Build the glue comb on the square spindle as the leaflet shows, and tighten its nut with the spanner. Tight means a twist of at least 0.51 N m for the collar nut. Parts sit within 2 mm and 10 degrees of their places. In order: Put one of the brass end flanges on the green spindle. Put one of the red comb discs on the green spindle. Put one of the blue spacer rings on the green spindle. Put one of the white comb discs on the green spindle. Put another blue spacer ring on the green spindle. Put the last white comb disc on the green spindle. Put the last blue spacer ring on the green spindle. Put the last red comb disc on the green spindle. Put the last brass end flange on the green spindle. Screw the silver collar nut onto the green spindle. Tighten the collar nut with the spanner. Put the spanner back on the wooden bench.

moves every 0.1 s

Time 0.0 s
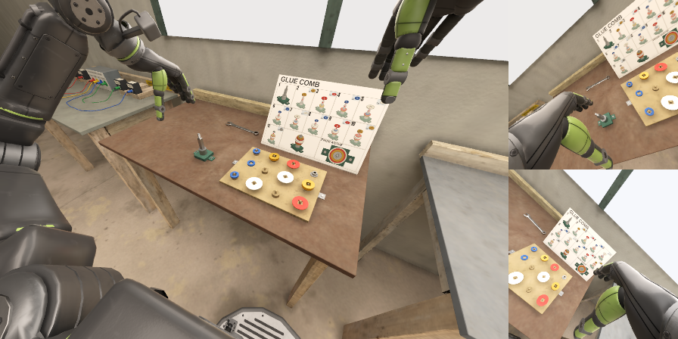C544 R547520318499600500540501592096t515488623i521606624m504606625r487607622l472604602e590494243 L448546362501600500461501408096t515512623i521394624m504394625r487393622l472396602e390545306 E522543

R501499498 L501499499
R501497498 L501496499
R501492498e499492500 L501491498e500493500
R500484499e500484501 L501484498e499485499
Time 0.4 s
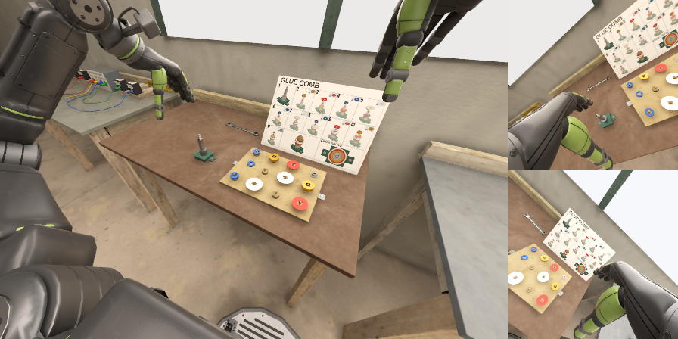C544 R547520318500600499540501592096t515488623i521606624m504606625r487607622l472604602e590495243 L448546362501600500461501408096t515512623i521394624m504394625r487393622l472396602e390546306 E522543

R500477499e499478501 L500477498e499479499
R501473498e498477500 L500473499e501477501
R501474498e498478500 L501473499e501477501
R500478498e499479501 L501477498e500479500
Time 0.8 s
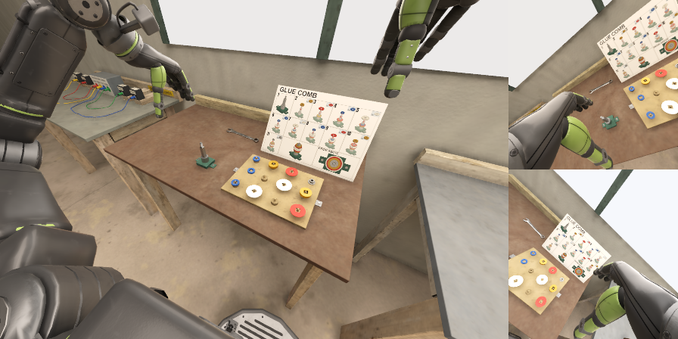C544 R547518318499600499540501592096t515488623i521606624m504606625r487607622l472604602e590494243 L448545362501600500461501408096t515512623i521394624m504394625r487393622l472396602e390546306 E522543

R500479498e499479501 L501478498e500480500
R501479499e500479500 L500478498e499480499
R501478499e500479500 L500478499e499479499
R501477498e500479500 L501477499e500479500
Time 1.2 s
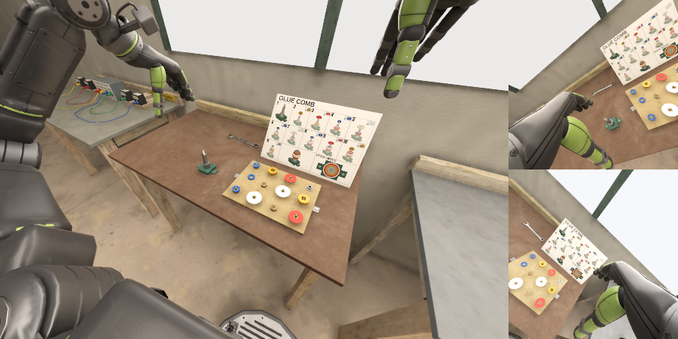C544 R547518318499600499540501592096t515488623i521606624m504606625r487607622l472604602e590494243 L448545362501600500461500408096t515512623i521394624m504394625r487393622l472396602e390546306 E522543

R501479498e500480500 L501479498e500480500
R501480498e500480500 L501480498e499481499
R501484498e501481501 L500484498e497482497
R500491498e502487501 L500491498e497488497
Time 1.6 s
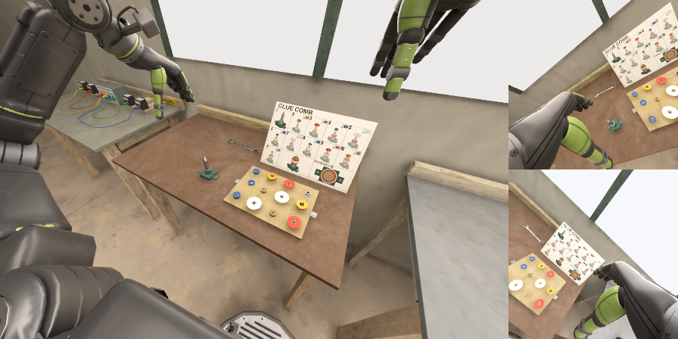C544 R547519318500600500540501592096t515488623i521606624m504606625r487607622l472604602e590494242 L448546361501600500461501408096t515512623i521394624m504394625r487393622l472396602e390546306 E522543

hold
hold
R501499498
hold
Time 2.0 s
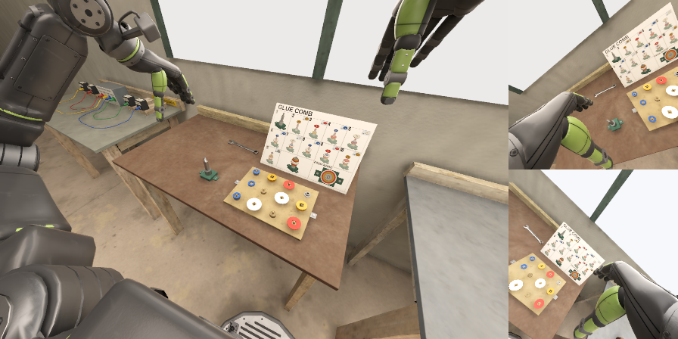C544 R547520318500600499540501592096t515488623i521606624m504606625r487607622l472604602e590494242 L448547361501600500461500408096t515512623i521394624m504394625r487393622l472396602e389546305 E522543

hold
B500502500
L501498499 B501506499
B502512498
B502519497
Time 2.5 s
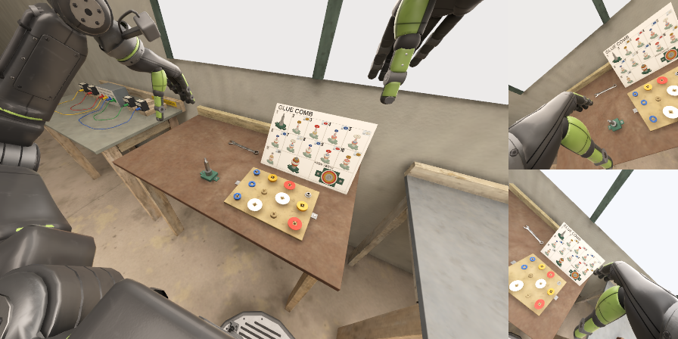C544 R547520318499600500540501592096t515488623i521606624m504606625r487607622l472604602e589494243 L448546362500600500461501408096t515512623i521394624m504394625r487393622l472396602e388546306 E522543

B503525496
B504531494
B505536494
B505541493
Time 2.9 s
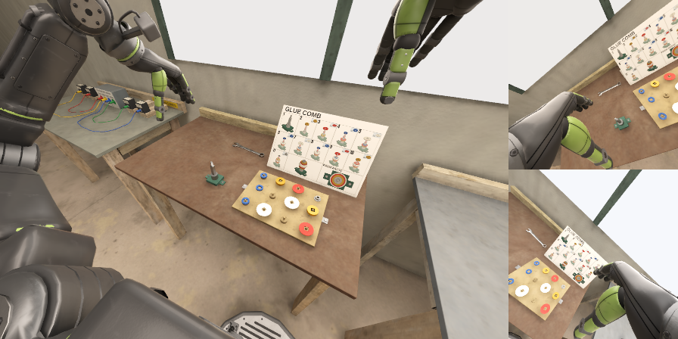C544 R547520318499600500540501592096t515488623i521606624m504606625r487607622l472604602e590494243 L448546362500600500461500408096t515512623i521394624m504394625r487393622l472396602e389546306 E522543

B506545492
B507549491
B507552491
B507555491
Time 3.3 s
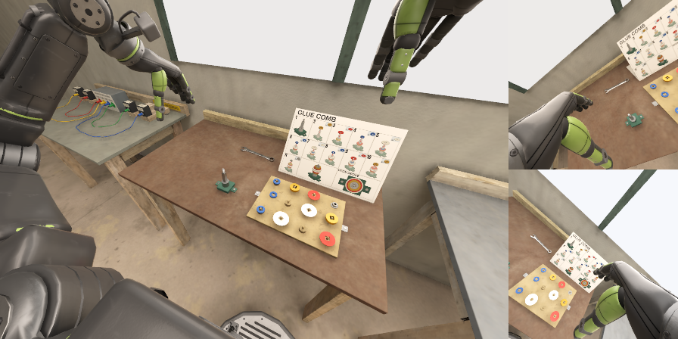C544 R547520318499600499540501592096t515488623i521606624m504606625r487607622l472604602e590494243 L448547362501600500461500408096t515512623i521394624m504394625r487393622l472396602e389546306 E522543

B507557491
B508558490
B508559490
B508560490
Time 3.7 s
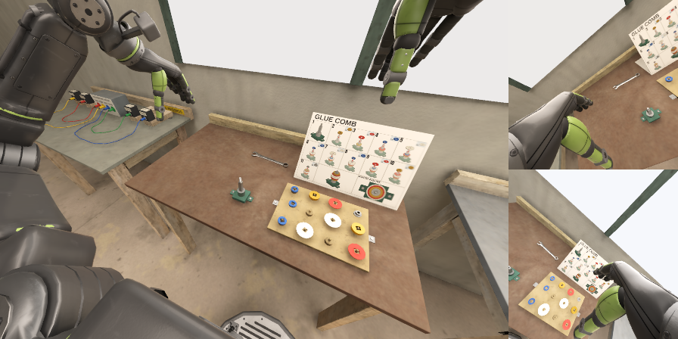C544 R547520318499600500540501592096t515488623i521606624m504606625r487607622l472604602e590494243 L448546362501600500461501408096t515512623i521394624m504394625r487393622l472396602e389546306 E522543

B507558490
B507557490
B507555490
B507552491
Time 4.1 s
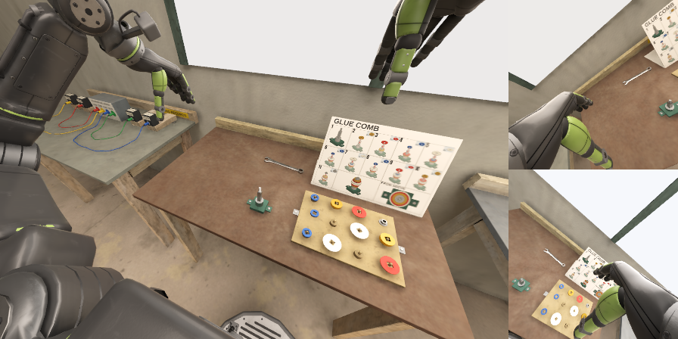C544 R547520317500600499540501592096t515488623i521606624m504606625r487607622l472604602e591494242 L448547361501600500461501408096t515512623i521394624m504394625r487393622l472396602e390545305 E522543

B507549492
B506545492
B505541493
B505536494
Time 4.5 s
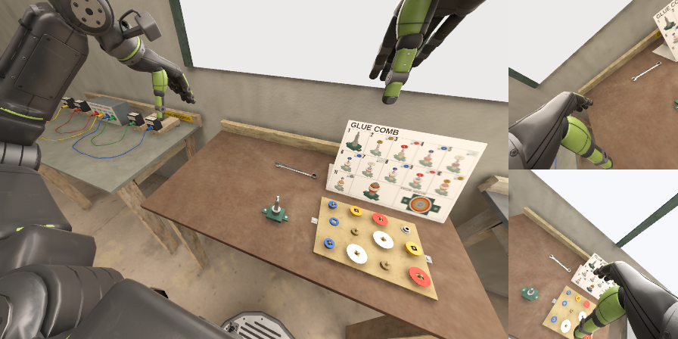C544 R548520317500600499540501592096t515488623i521606624m504606625r487607622l472604602e591494242 L449547361501600500461500408096t515512623i521394624m504394625r487393622l472396602e390545305 E522543

B504531495
B503526495
B503519496
B502513498
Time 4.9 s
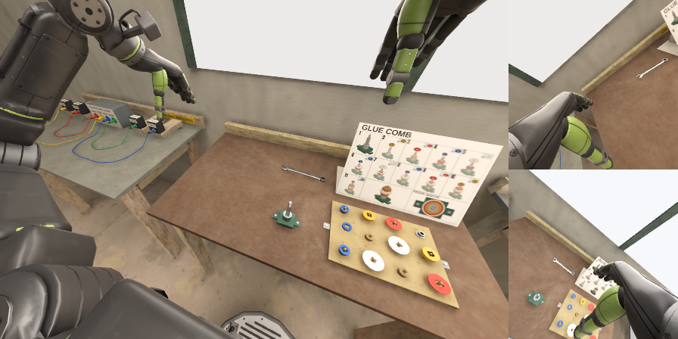C544 R548520317500600499540501592096t515488623i521606624m504606625r487607622l472604602e592494242 L449547361501600500461501408096t515512623i521394624m504394625r487393622l472396602e391545305 E522543

B501507499
hold
hold
hold
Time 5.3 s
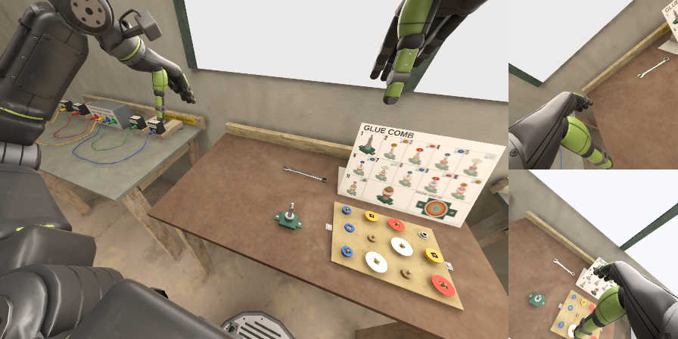C544 R548520317499600499540501592096t515488623i521606624m504606625r487607622l472604602e591494242 L449546361501600500461500408096t515512623i521394624m504394625r487393622l472396602e390545305 E522543

hold
hold
hold
hold
